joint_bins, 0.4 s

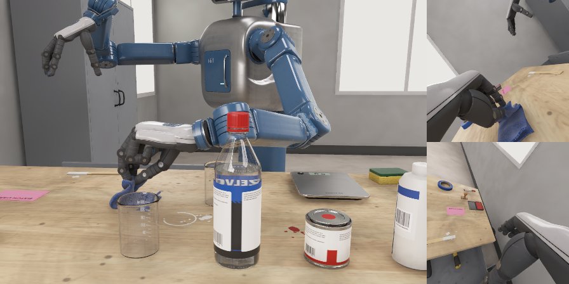R joints 86 30 -67 103 56 -97 64, 777 -63 1225, 0 0 -100, 100 0 0, 136, tips 21 -15 175, 30 148 177, 6 149 178, -18 150 173, -40 147 146. L joints 32 42 -5 66 105 -70 -72, 835 482 972, 35 -45 -82, -50 65 -57, 0, tips 20 -55 176, 34 -74 178, 4 -72 177, -14 -61 79, -31 -59 72. Torso joints 434. Camera 1197 1218 1199, -62 -76 -18, -77 63 0

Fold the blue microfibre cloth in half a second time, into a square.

128 128 128 128 128 128 128 255 128 128 128 128 128 128 128 128 128 128 128 128 128 128 128 128 129 127 128 127 128 129 0 128 128 128 128 128 128 128 128 128 128 128 128 128 128 128 128
